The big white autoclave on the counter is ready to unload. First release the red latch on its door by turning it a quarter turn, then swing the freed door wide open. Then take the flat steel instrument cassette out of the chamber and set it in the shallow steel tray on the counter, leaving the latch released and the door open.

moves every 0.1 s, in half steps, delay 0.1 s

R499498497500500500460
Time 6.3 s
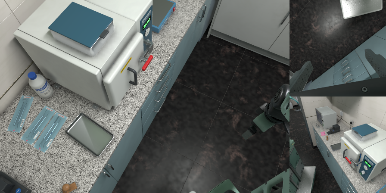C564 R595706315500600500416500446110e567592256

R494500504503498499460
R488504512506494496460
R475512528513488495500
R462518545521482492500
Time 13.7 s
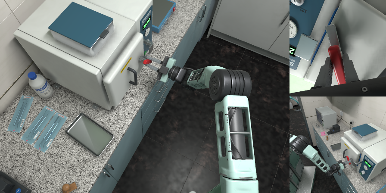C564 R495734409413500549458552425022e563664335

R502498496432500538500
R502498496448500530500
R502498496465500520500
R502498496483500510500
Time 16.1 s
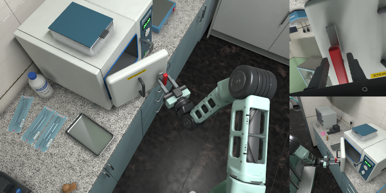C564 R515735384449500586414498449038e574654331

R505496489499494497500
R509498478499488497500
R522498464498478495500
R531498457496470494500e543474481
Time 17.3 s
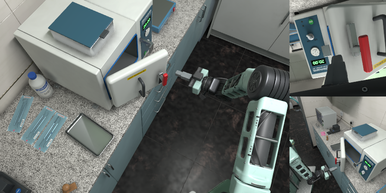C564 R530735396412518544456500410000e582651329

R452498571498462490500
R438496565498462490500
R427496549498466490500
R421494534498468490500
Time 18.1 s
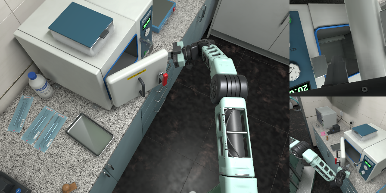C564 R506735411405531500500500400000e561672337

R526496439500496496500
R541498428500496494500
R550498419501494492500e525428478
R550496413501494492500e525430476
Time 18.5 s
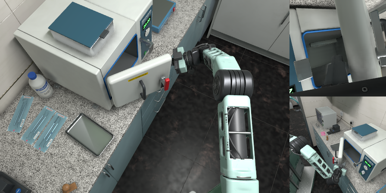C564 R511735398406534497503500400000e565658334

R543496408499494491500e521430472
R537498403500494489500
R529498401502494490500
R521498398502494490500
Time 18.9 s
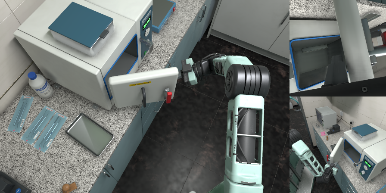C564 R520735379409540494507500400000e568644328

R513498397500494489500
R506498398500494489500
R499496404499492491500
R494498413501492492500
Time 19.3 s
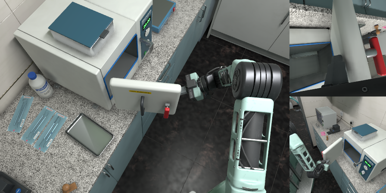C564 R523735359412546491510500401000e567632321

R489498424501494492500
R486498435500496494500
R487498449500496494500
R487498458e497482486
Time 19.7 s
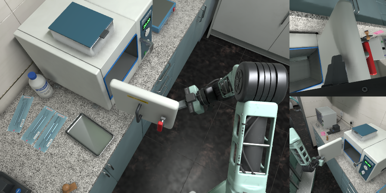C564 R521735344415551488514500401000e564626317

R489498465500498496500
R492498473
hold
R499498493
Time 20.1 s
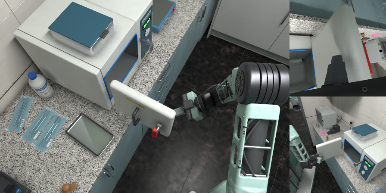C564 R519734338416553487515500401000e564624315

hold
hold
hold
R496500490
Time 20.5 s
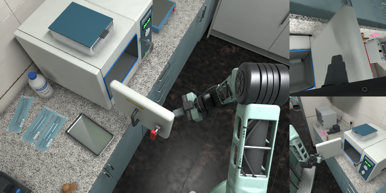C564 R519734338416553487515500401000e564624315

R492500479
R486498470
R485496468
R486496470
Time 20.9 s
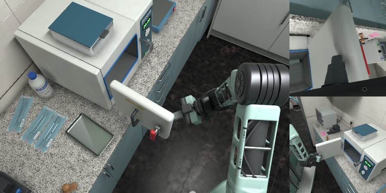C564 R517735333416553487515500401000e563622314

R489498474
R490500478
R490498483
R494492498497504501500
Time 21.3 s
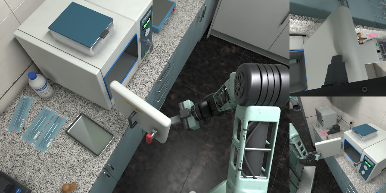C564 R515735329416553487515500401000e562621313

R500486515494508504500
R504478536489516506500
R507472555483524508500
R507466566478528510500
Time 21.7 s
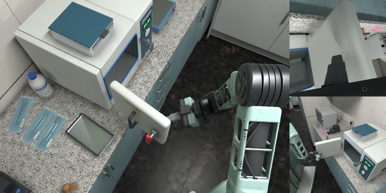C564 R515731336413549492504492400000e564621313

R508464569478530510500
R508464569478530510500
R508464569479530513500
R509466567480530511500
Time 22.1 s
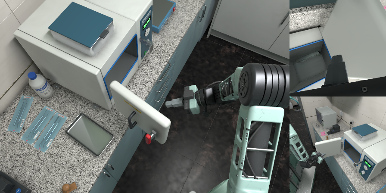C564 R517724351409542504485476404000e566622313

R508468562481528509500
R506474546486522507500
R505482530491514507500
R501490513
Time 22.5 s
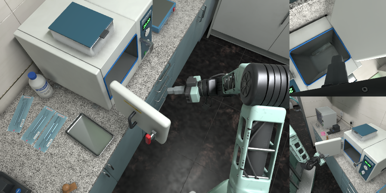C564 R518719362408538514472465411000e567622313

hold
R499498497500502500500
hold
hold
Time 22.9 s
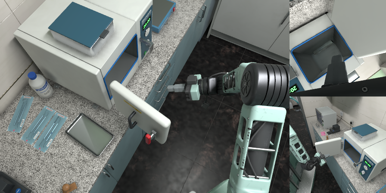C564 R518718363408537515471464412000e567622313

hold
R495500502500502500500e506502502
R487506510499506502500e508508508
R478510521496510505500e510516513
R470514531493516506500e510522517
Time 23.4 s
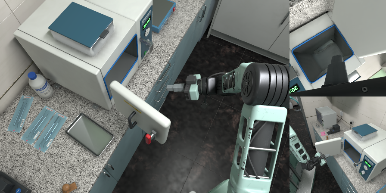C564 R517720364408536517469463413000e568623314

R462516538492520509500e513526521
R455520544488526512500e518534525
R452522551483530515500e523540527
R449522554479534515500e526544526
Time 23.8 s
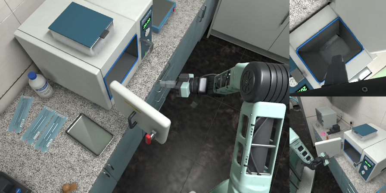C564 R508724373409532529459453422000e571630319

R447520558473538519500e530550528
R446518555466540523500e532554527
R447514554461540525500e535558526
R447510547453540528500e538562523
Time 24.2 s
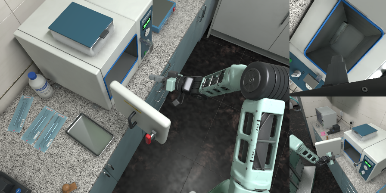C564 R497728385415527546449432446000e578641325

R451502540447540532500e542564520
R452494532441536536500e543566516
R455482524438530539500e545566512
R455470518436526543500e544568510
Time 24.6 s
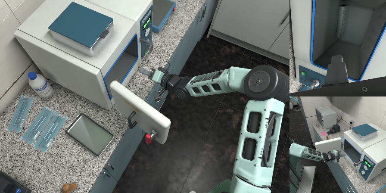C564 R487729394423529556459409491000e586655329

R459454511437520547500e546564504
R464438504438514550500e546562500
R473424502441508551500e545564497
R481412499446504551500e542558494
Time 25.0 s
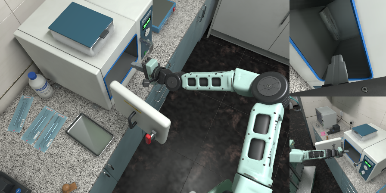C564 R479719396420529553492408538000e595667329

R492402499452500551500e538556492
R499398497459496550500e537552490
R510400498465494546500
R516406498471494542500
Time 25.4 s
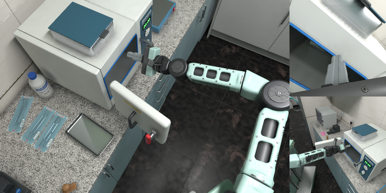C564 R477699397412515545521429567000e602677327

R520414498478494536500
R520430498483494530500
R516448498489496521500
R510468498495498513500
